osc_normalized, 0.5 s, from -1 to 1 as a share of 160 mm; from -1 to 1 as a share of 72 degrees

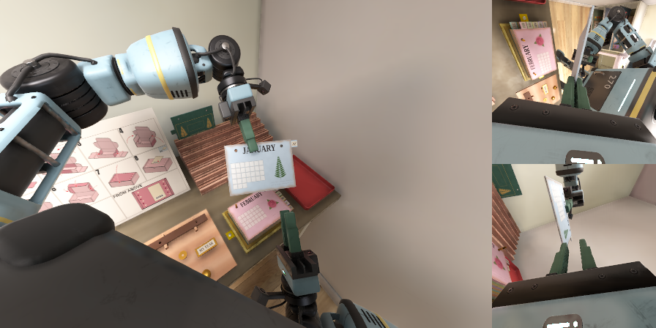R 379 5 179, 70 41 58, -51 -28 82, 22. L 475 124 261, -51 -54 -67, -56 -39 74, 3. Base. Head 22 47. Camera 200 29 514, 63 25 -73, 37 -93 0

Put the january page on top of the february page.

[0.143, 0.087, 0.124, 0.000, 0.000, 0.000, 0.60, -0.070, -0.161, 0.000, -0.056, 0.059, -0.034, 1.00, 0.000, 0.000, 0.000, 0.000, 0.000]
